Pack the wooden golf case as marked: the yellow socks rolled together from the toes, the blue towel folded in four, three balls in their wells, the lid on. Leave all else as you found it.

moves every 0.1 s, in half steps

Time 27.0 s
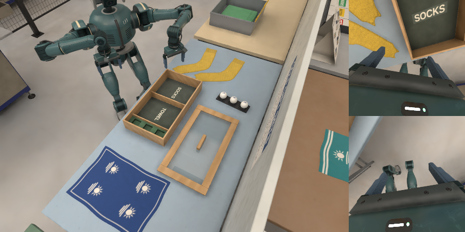C552 R403712501501600500413501451110e329671493 L497718522500600500414500449110e515675594

hold
R500496500 L500496500
R500488500e500488500 L500488500e500488500
R500474500e500474500 L500474500e500474500
R500462500e500462500 L500462500e500462500
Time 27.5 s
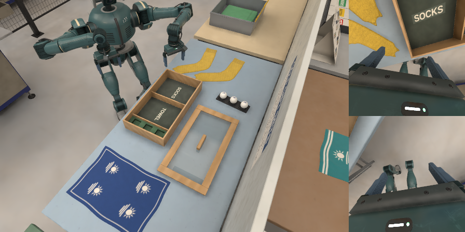C552 R403708501501600500413501451110e329668493 L497714522500600500414500449110e515672594

R500454500e500458500 L500454500e500458500
R500448500e501454502 L500448500e499454498
R500454500e500456500 L500454500e499456498
R500456500e500456500 L500456500e500456500
R500458500e500458500 L500458500e500458500
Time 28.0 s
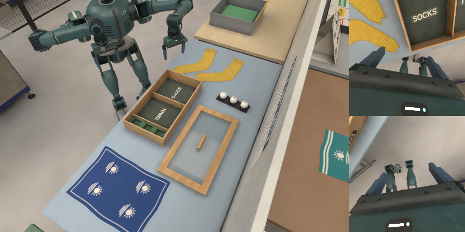C552 R403695501501600500413501451110e329656493 L497701522500600500414500449110e515660594

R500458500e500460500 L500458500e500458500
R500460500e500460500 L500458500e500458500
R500460500e500458500 L500460500e500458500
R500460500e500458500 L500460500e500460500
R500462500e500460500 L500462500e500460500
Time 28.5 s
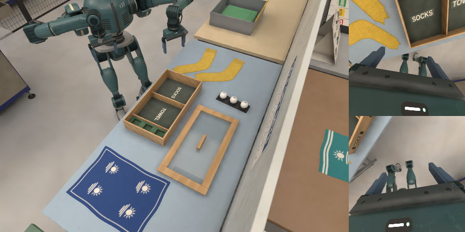C552 R403684501501600500413501451110e329644493 L497690522500600500414500449110e515648594

R500462500e500460500 L500462500e500462500
R500460500e500460500 L500460500e500460500
R500460500e500460500 L500460500e500460500
R500462500e500462500 L500462500e500460500
R500472500e499466498 L500472500e501466502
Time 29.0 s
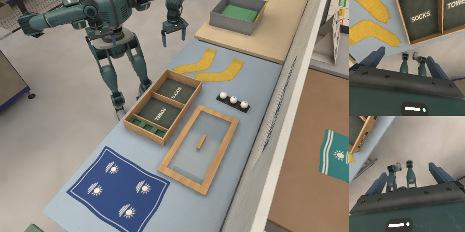C552 R403673501501600500413501451110e329634493 L497680522500600500414500449110e515638594

R500484500e499476498 L500484500e503476501
L500496500
hold
hold
hold
hold
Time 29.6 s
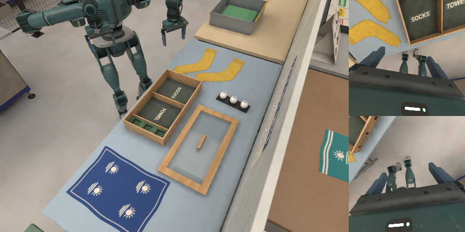C552 R403672501501600500413501451110e329631493 L497679522500600500414500449110e515635594

B502503506
B507507519
B512513534
B517519547
B520524557
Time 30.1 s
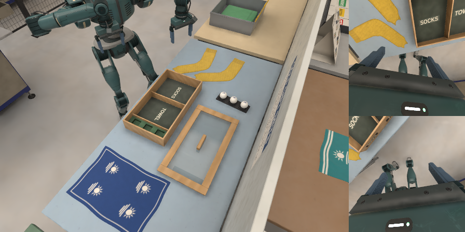C552 R419672501501600500418501443110e346631487 L511678531500600500419500441110e522635604

B523527565
B524528570
B524529572
B524529572
B523528568
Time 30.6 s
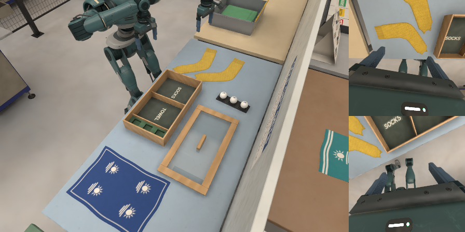C552 R465672510500600500436501423110e399631477 L546678562500600500437500422110e538635637

B521525561
B518521551
B514516540
B509510527
B504504512
